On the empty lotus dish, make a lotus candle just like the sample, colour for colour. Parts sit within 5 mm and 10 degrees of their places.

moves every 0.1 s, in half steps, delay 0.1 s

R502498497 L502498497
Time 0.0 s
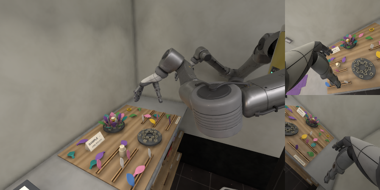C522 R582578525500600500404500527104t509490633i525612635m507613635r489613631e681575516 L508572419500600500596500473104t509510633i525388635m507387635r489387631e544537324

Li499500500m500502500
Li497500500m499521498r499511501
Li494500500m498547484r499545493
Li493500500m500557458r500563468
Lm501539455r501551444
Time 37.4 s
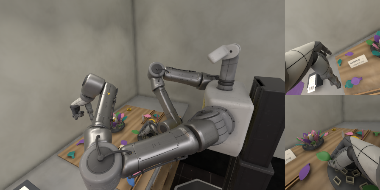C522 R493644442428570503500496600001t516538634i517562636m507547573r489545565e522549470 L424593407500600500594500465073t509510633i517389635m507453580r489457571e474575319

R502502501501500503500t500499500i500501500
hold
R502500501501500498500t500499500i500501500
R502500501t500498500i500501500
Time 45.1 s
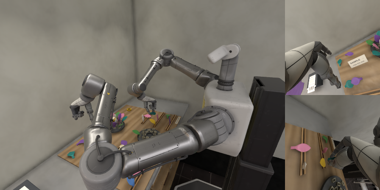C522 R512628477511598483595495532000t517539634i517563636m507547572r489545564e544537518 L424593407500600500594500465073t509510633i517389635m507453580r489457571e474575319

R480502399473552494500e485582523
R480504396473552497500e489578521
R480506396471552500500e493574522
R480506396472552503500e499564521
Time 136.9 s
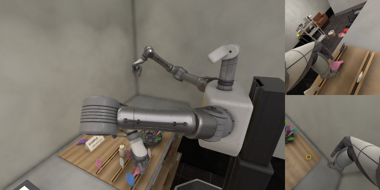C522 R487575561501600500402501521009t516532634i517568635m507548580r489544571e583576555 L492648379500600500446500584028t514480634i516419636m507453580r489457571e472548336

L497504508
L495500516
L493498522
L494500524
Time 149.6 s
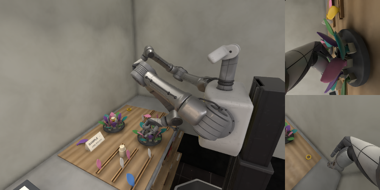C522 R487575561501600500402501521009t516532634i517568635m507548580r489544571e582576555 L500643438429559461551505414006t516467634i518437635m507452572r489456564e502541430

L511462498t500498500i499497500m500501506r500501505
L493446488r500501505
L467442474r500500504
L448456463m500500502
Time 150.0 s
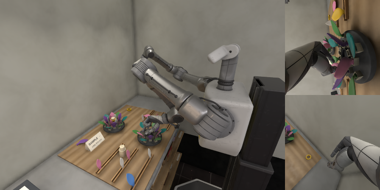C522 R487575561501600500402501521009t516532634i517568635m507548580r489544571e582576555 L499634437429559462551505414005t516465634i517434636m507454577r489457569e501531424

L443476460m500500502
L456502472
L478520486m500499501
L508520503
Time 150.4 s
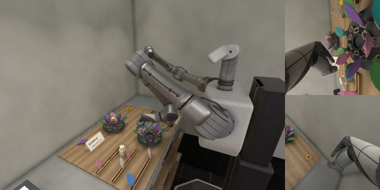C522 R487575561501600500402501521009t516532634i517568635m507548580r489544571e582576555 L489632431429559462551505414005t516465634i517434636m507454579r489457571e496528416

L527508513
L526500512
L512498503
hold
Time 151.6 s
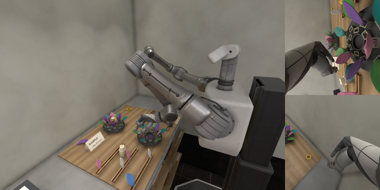C522 R487575561501600500402501521009t516532634i517568635m507548580r489544571e582576555 L487629432431561462552505415010t516468634i517432636m507453580r489457571e494522408

L387496500512494482500
L377508498513494480500
L372512498516494479500
L374512499516494479500
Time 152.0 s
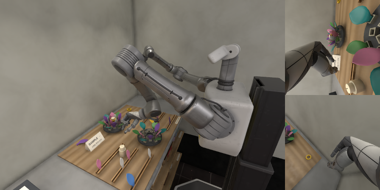C522 R487575561501600500402501521009t516532634i517568635m507548580r489544571e583576555 L464629432441572464557505418010t515468634i517431636m507453580r489457571e484520384

L374510499515494481500
L374510499515494481500
L376510500518494480500e466544432
L374512499518494480500e462558437
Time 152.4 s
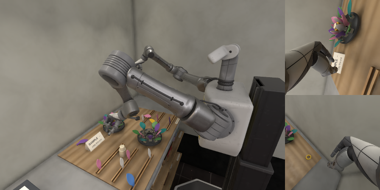C522 R487575561501600500402501521009t516532634i517568635m507548580r489544571e583576555 L438632432454583468561504421010t515468634i517431636m507453580r489457571e478525369

L372514498519494482500
L372516498518494483500e469570468
L377516498518494483500e467582474
L384516498518496483500
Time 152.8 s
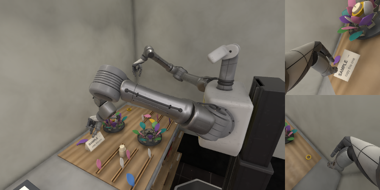C522 R487575561501600500402501521009t516532634i517568635m507548580r489544571e583576555 L412635433467591476566504425010t515468634i517431636m507453580r489457571e471539361

L396516501516496487500
L426518500513496492500
L460518500509498497500
L487512501
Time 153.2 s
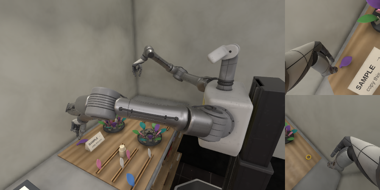C522 R487575561501600501402501521009t516532634i517568635m507548580r489544571e583576555 L394639432477596483569504428010t515468634i517431636m507453580r489457571e467553359

L499504502
hold
hold
hold
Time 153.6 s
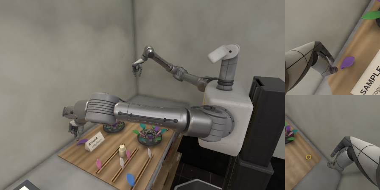C522 R487575561501600500402501521009t516532634i517568635m507548580r489544571e583576555 L392640433476596484569505427010t515468634i517431636m507453580r489457571e467554359

hold
L506498499
L506498502
L504498501
hold
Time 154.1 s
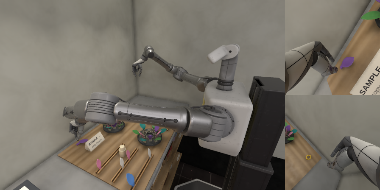C522 R487575561501600500402501521009t516532634i517568635m507548580r489544571e583576555 L393640433476596484569505427010t515468634i517431636m507453580r489457571e467553360

hold
L502520497501500498500
L502540497
L502548497
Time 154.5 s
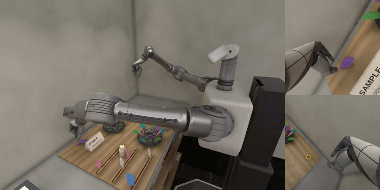C522 R487575561501600500402501521009t516532634i517568635m507548580r489544571e583576555 L393643433477596485569505427010t515468634i517431636m507453580r489457571e466556360

L501538498
L503528499
L504516501
hold
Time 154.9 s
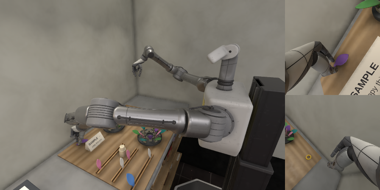C522 R487575561501600500402501521009t516532634i517568635m507548580r489544571e583576555 L393651433477596485569505427010t515468634i517431636m507453580r489457571e466560362

hold
hold
Lt501498500i500502500
Lt501495500i500505500
Li500505500
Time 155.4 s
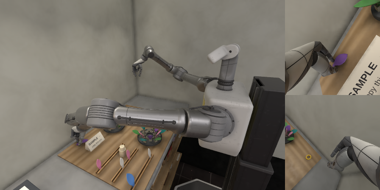C522 R487575561501600500402501521009t516532634i517568635m507548580r489544571e583576555 L393651433477596485569505427008t516467634i517433636m507453580r489457571e466560362

Lt501495500i500505500
Lt501495500i501505500
Lt501495500i501506500
Lt500497499i500503499
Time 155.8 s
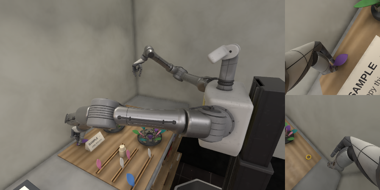C522 R487575561501600500402501521009t516532634i517568635m507548580r489544571e583576555 L393651433477596485569505427002t516464635i517438636m507453580r489457571e466560362

Lt501493497i501507497m500500498r500500498
Li501506497m500500496r500500497
Lt501492498i501506498r500500497
Lt501492499m500500497r500500497
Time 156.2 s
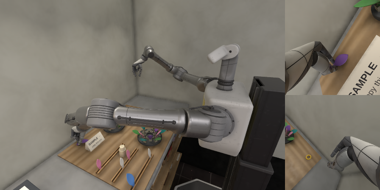C522 R487575561501600500402501521009t516532634i517568635m507548580r489544571e583576555 L393651433477596485569505427002t516463634i517439635m507452577r489456568e466560362

L501488498m500500497r500500497
L504474498
L514450500503494499500t501494498m500500497r500499498
L529430503505486496500
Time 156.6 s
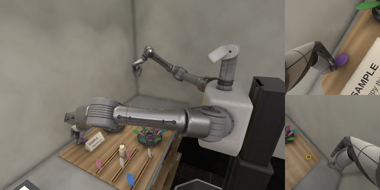C522 R487576561502600500402501521009t516532634i517568635m507548580r489544571e583576555 L394647433478596485570505429001t516463635i517439636m507452573r489456565e466556360

L547418505508476491500m500500499e516430501
L566420505512466489500i501505499m500500501
L583438509516458487500r500500501
L592458510519454486500
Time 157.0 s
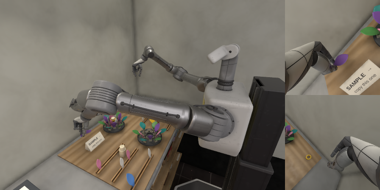C522 R487575561501600500402501521009t516532634i517568635m507548580r489544571e583576555 L406632435487599490584506446001t516463634i517438636m507452573r489455565e471539360

L594476509520452487500i501507498
L595484508521450490500t501494498i501508497m500500499r500500499
L598488507523448491500
L598492507522450493500t501493498i501507498
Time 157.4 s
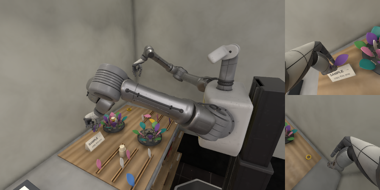C522 R487575561501600500402501521009t516532634i517568635m507548580r489544571e583576555 L426628438495600504598506479001t516463634i517439635m507452573r489455564e476529361

L600494508522450495500m500500499r500499499
L600496511523450498500
L602500509523450501500e512484551
L602500509522450503500e513488561
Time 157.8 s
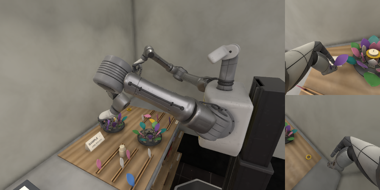C522 R487575561501600500402501521009t516532634i517568635m507548580r489544571e583576555 L446627440492598520599505515001t516463634i517439636m507452572r489455564e478524368

L602502509523450505500e512496570
L602504509522450507500e513504583
L603504510521450509500
L605506511520450510500
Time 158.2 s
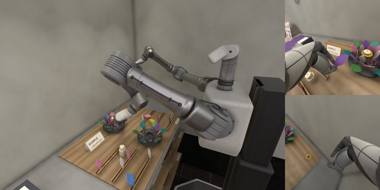C522 R487575561501600500402501521009t516532634i517568635m507548580r489544571e583576555 L466628443478593530587504549001t516463634i517439636m507452572r489454564e481523383

L605508511519450515500
L604512513518452516500
L604516513517452518500
L599524512515452517500e548552620
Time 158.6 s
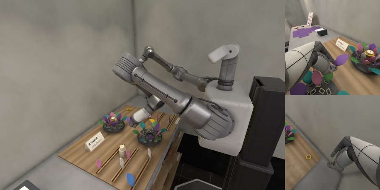C522 R487575561501600500402501521009t516532634i517568635m507548580r489544571e583576555 L486629446457585531564505577001t516463634i517439636m507452572r489454564e488530407

L584536510512460515500
L564546508507468512500
L538544504505480508500
L519534500t501495499i501505498
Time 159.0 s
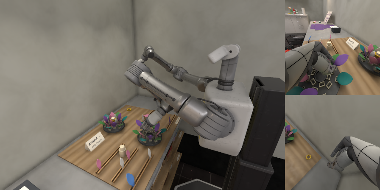C522 R487576561501600500402501521009t516532634i517568635m507548580r489544571e582576555 L499637448443578524544504590001t516463634i517439636m507452572r489454564e496541424

L507518497m500500501r500501501
hold
L502498497t501494499
hold
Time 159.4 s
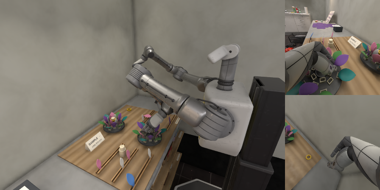C522 R487575561501600500402501521009t516532634i517568635m507548580r489544571e582576555 L499640448442578524544504590002t516463635i518439636m507452573r489455564e496544426

hold
hold
L499498497
L498498496
hold
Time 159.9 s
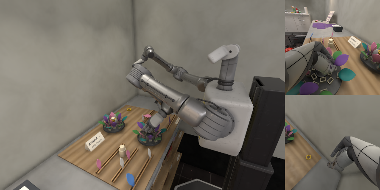C522 R487575561501600500402501521009t516532634i517568635m507548580r489544571e582576555 L499640448443578524544504590002t516463635i518439636m507452573r489455564e496543425

hold
hold
L501500496507496500500
L501504496513492502500
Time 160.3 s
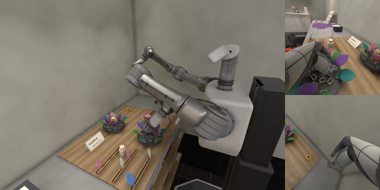C522 R487575561501600500402501521009t516532634i517568635m507548580r489544571e582576555 L499640448442578525543503590002t516463635i518439636m507452573r489455564e495544425

L501508496
L501510496504498501500
L502510497
L502512497
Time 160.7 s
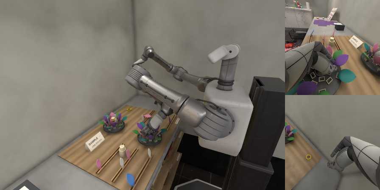C522 R487575561501600500402501521009t516532634i517568635m507548580r489544571e582576555 L499642448441576527541499591002t516463635i518439636m507452573r489455564e495545425

L502512497
L502512497
hold
hold
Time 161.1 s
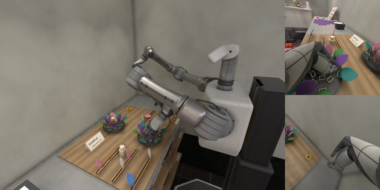C522 R487575561501600500402501521009t516532634i517568635m507548580r489544571e582576555 L499644448441576527541499591002t516463635i518439636m507452573r489455564e495547426

hold
Lt501497499i500502499
L499500497499500497500t500501500i500501500
Li500499500
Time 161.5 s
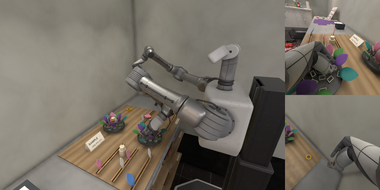C522 R487575561501600500402501521009t516532634i517568635m507548580r489544571e582576555 L499644448442577527541499591002t516464635i518438636m507452573r489455564e495547426

L501500498500500500500t500501500
L501502498501500503500t500501500i500499500
Lt500501500i500498500
Lt500503500i500497500
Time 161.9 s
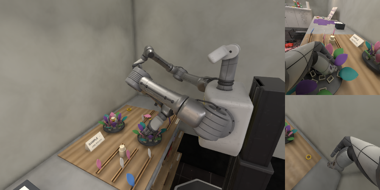C522 R487575561501600500402501521009t516532634i517568635m507548580r489544571e582576555 L499644448441576527541499591004t516465635i518437636m507452573r489455564e495548426

L502496497t499503500i499496500
L508474495t499503500
L510450495t500500499m500500501r500500501
L491436503t501498500m500500502r500501504
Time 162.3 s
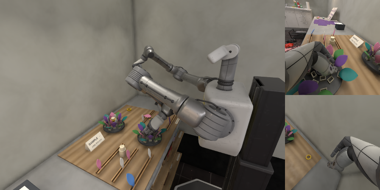C522 R487576561501600500402501521009t516532634i517568635m507548580r489544571e582576555 L500640447441576527541499591009t515468635i517434636m507452573r489455565e495544425

L463436516m500500502r500501505
L444452528t500498500m500500502r500501504
L440474530i500501500m500500502r500500503
L455504521m500500502
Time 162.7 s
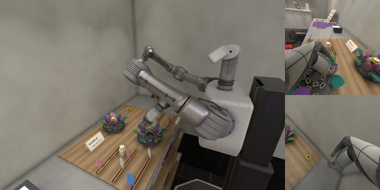C522 R487575561501600500402501521009t516532634i517568635m507548580r489544571e582576555 L490630452441576527540499591007t516465634i517433636m507452576r489457570e493536418

L477522509m500500502
L508520495m499500502
L528506483m499500502
L527500484m500500502
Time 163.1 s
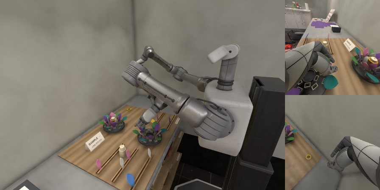C522 R487576561501600500402501521009t516532634i517568635m507548580r489544571e583576555 L490633453441576527541499591006t516465634i517434636m506452578r489456571e492539419

hold
Lm500501501
L499498497
hold
